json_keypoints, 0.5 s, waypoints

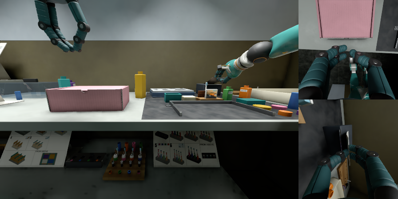R 797 -419 116, 92 -3 -38, 38 0 92, 0, tips 0 -5 144, 12 7 146, -12 7 146. L 469 204 198, 26 0 -97, 0 -100 0, 6, tips 0 12 145, 12 -11 147, -12 -11 147. Base. Head 0 12. Camera 183 0 111, 98 0 -20, 0 -100 0
{"right": {"points": [686.3, -415.7, 162.4, 793.3, -418.8, 107.2, 800.9, -418.9, 125.6], "thumb": [0.0, -5.2, 143.9], "index": [11.5, 6.8, 146.4], "middle": [-11.5, 7.2, 146.1]}, "left": {"points": [437.6, 203.6, 313.6, 468.9, 190.7, 197.7, 468.9, 216.7, 197.7], "thumb": [0.0, 11.9, 145.2], "index": [11.5, -11.1, 146.6], "middle": [-11.5, -11.3, 146.8]}, "base": [0.0, 0.0, 0.000], "head": [0.000, 0.205]}

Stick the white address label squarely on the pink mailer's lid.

{"right": {"points": [646.1, -407.3, 226.7, 753.3, -409.7, 171.8, 760.9, -409.7, 190.3], "thumb": [0.0, 6.9, 137.8], "index": [11.5, -4.3, 141.1], "middle": [-11.5, -3.3, 141.3]}, "left": {"points": [437.2, 203.7, 313.7, 468.6, 190.7, 197.9, 468.6, 216.8, 197.9], "thumb": [0.0, 12.2, 145.3], "index": [11.5, -11.5, 146.8], "middle": [-11.5, -11.0, 146.6]}, "base": [0.0, 0.2, 0.000], "head": [0.003, 0.205]}
